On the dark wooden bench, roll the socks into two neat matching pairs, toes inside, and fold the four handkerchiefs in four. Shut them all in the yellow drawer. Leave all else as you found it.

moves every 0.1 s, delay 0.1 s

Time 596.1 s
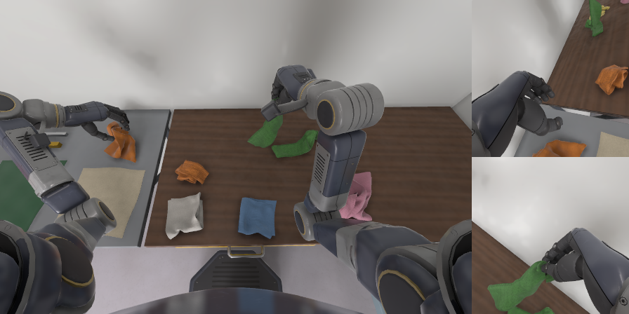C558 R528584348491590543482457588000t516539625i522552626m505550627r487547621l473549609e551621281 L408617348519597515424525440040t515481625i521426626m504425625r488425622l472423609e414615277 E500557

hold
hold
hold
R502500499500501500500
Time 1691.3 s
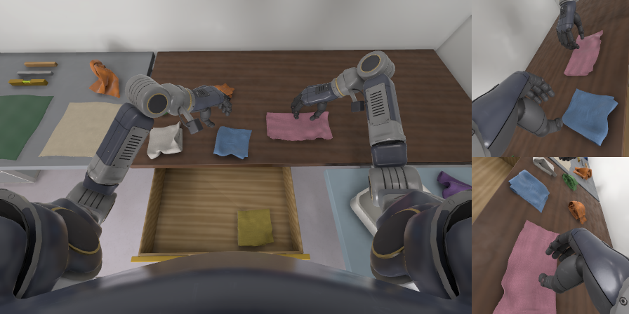C563 R560636360500600501402500520038t515521624i521573626m504573625r488574622l472576609e589605285 L483616342517598513426521437042t515482624i521424625m504425625r488424621l472423609e411615271 E500563

R497505497500495500500 L480499486502506498500e494504478
R498505498500496500500 L481499487501505498500
R498505498500496500500 L483499487501504498500
R498505498500496500500 L484499488501504498500
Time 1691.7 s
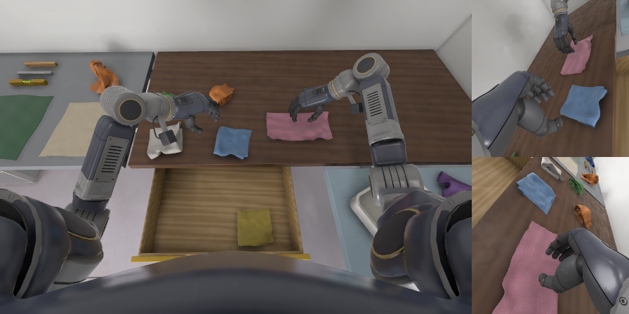C564 R564637358500600500401500515038t515521624i521573626m504573625r488574622l472576609e594604284 L481615337522597514421526445042t515482624i521424625m504425625r488424621l472423609e414616263 E500563

R498504498500496500500 L484499489502504498500
R499504499500497500500 L485499489502504498500
R499503499500497500500 L487500489501504498500
R499503499501497500500 L488500490500503499500
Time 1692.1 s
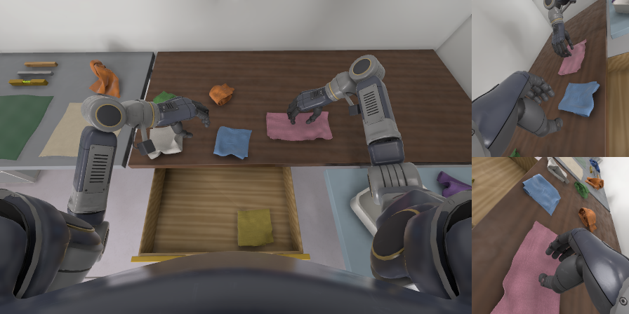C564 R564639358500600500401500510038t515521624i521573626m504573625r488574622l472576609e594603284 L474615332526595515418530451042t515482624i521424625m504425625r488424621l472423609e415619255 E500563

R499503498501497500500 L488500492501503499500
R500504498500498500500 L489499492501503499500
R500503499500498500500 L490499492501503499500
R500502499500498500500 L491500492501503499500
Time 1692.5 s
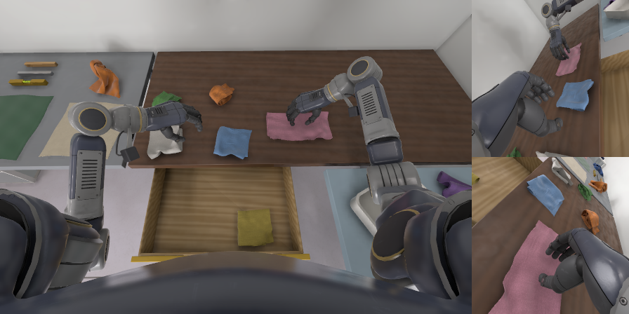C564 R564641357500600501400500506038t515521624i521573626m504573625r488574622l472576609e593603285 L469614329529595515417533455042t515482624i521424625m504425625r488424621l472423609e417620252 E500563

R500502499500498500500 L491500492501502499500
R500502499500498500500 L493500494500502499500
hold
L499500499500500500500
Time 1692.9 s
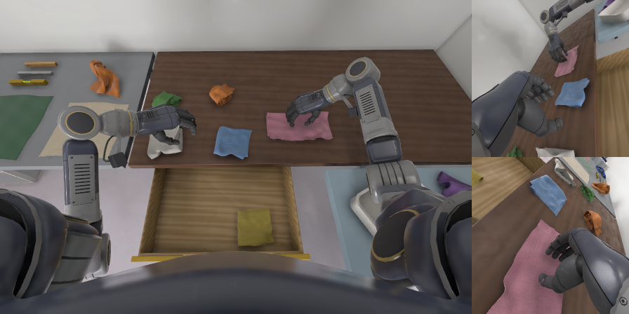C564 R564642357500600501400500503038t515521624i521573626m504573625r488574622l472576609e593603285 L466615327531594515416534458042t515482624i521424625m504425625r488424621l472423609e417620250 E500563

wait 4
L500500499
hold
hold
hold
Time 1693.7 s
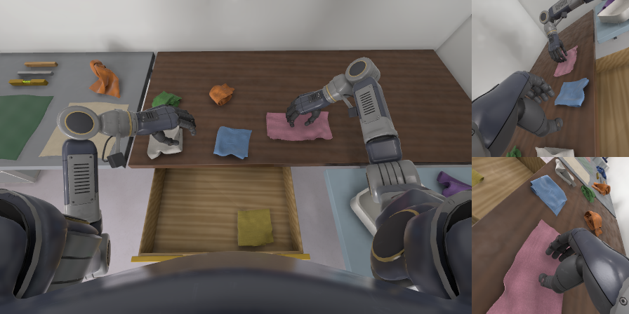C564 R564642357500600501400499503038t515521624i521573626m504573625r488574622l472576609e593603285 L466615327531594515416534458042t515482624i521424625m504425625r488424621l472423609e418620249 E500563

R500501499
R500504499
R500506499
R500507499499500499500
R501506499
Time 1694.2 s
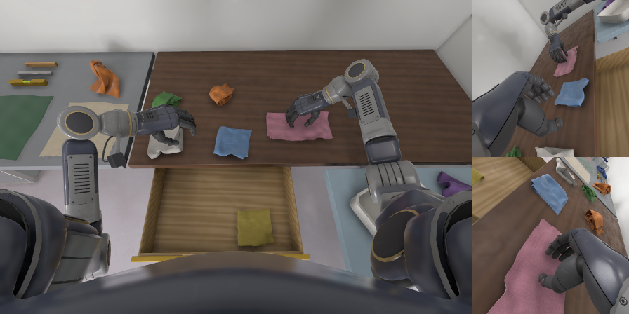C564 R564644357500600500400500503038t515521624i521573626m504573625r488574622l472576609e593603285 L466615327531594515416534458042t515482624i521424625m504425625r488424621l472423609e418620249 E500563

R501504500
R500502500
hold
hold
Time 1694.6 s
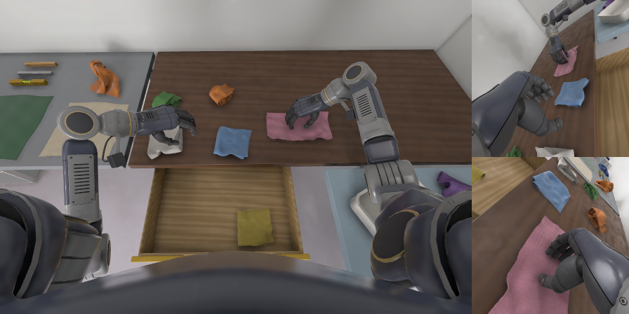C564 R564646358500600500400500503038t515521624i521573626m504573625r488574622l472576609e592603286 L466615327531594515416534458042t515482624i521424625m504425625r488424621l472423609e418620249 E500563

hold
R500501499
R500502499
hold
hold
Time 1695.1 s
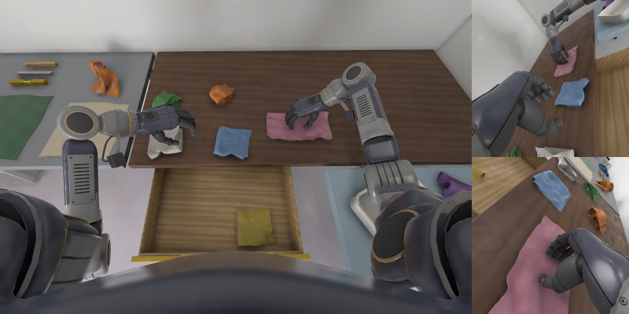C564 R564647358500600500400500503038t515520624i521573626m504573625r488574622l472576609e592604286 L466615327531594515416534458042t515482624i521424625m504425625r488424621l472423609e418620249 E500563

R500501499t500505500i500494500m500496500r500495500l500494500
R500502499
Rt500505500i500494500m500495500r500495500l500495500
R500503499t500504500i500493499m500495500r500495500l500495500
Rt500504500i500493499r500495500l500495500 L501500500
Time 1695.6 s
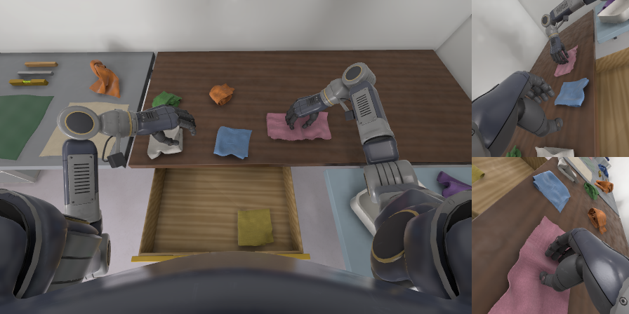C563 R564647358500600500400500503028t515525624i521568626m504568625r488569622l472570609e592604286 L466615327531594515416534458042t515482624i521424625m504425625r488424621l472423609e418620250 E500563

Rt500504500i500494500m500495500r500495500l500495500
R501503498t500505500i500496500m500496500r500495500l500495500
Rt500505500i500495500m500496500r500495500l500495500
R500504499t500505500i500494500m500495500r500495500l500495500
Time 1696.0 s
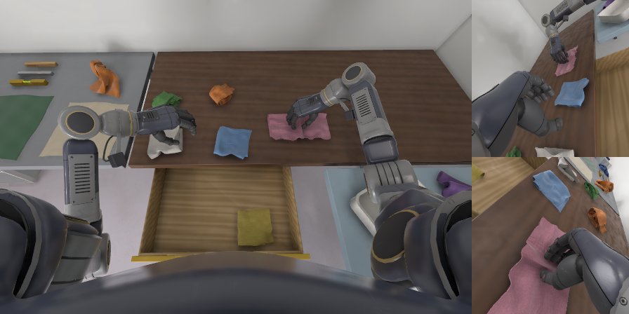C563 R564647358500600500400500503019t514528625i521561625m504563625r488562622l472563609e592604286 L466615327531594515416534458042t515482624i521424625m504425625r488424621l472423609e418620250 E500563

Rt501506500i500495500r500495500l500495500
Rt501506500i500494500m500495500r500495500l500495500
R500503498t500507500i500494500m500495500r500495500l500495500
Rt500507499i500493499m500495500r500494500l500495500
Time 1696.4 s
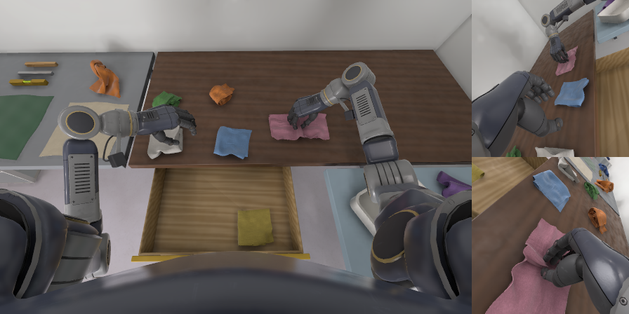C563 R564647358500600500400500503009t515533625i521556626m504557625r488556622l472557609e592604286 L466615327531594515416534458042t515482624i521424625m504425625r488424621l472423609e418620250 E500563

R501504498t500508499i500492498m500495500r500494500l501495500
Rt500503499m500495500r500494500l501495500
Rm500494500
Rt502519494i498492497m500496498
